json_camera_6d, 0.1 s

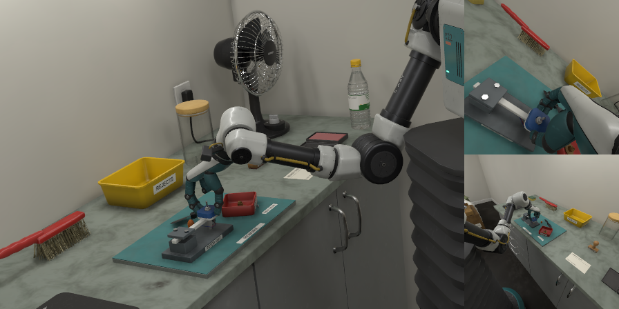R -57 124 1772, 13 94 31, -84 -6 55, 36, tips 15 20 124, 23 71 125, 6 71 125, -10 43 56, -22 41 51. Base. Camera 742, -14 -94 -31
{"arm": {"position": [-0.057, 0.124, 1.772], "rotation": [-0.532, 0.330, -0.780, -0.836, -0.058, 0.546], "gripper": 0.036, "thumb": [0.015, 0.020, 0.124], "index": [0.023, 0.071, 0.125], "middle": [0.006, 0.071, 0.125], "ring": [-0.010, 0.043, 0.056], "little": [-0.022, 0.041, 0.051]}, "base": [0.000, 0.000, 0.000]}

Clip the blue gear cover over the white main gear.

{"arm": {"position": [-0.056, 0.121, 1.771], "rotation": [-0.531, 0.333, -0.779, -0.836, -0.058, 0.546], "gripper": 0.021, "thumb": [0.019, 0.055, 0.112], "index": [0.022, 0.054, 0.120], "middle": [0.006, 0.055, 0.119], "ring": [-0.010, 0.043, 0.056], "little": [-0.021, 0.041, 0.051]}, "base": [0.000, 0.000, 0.000]}
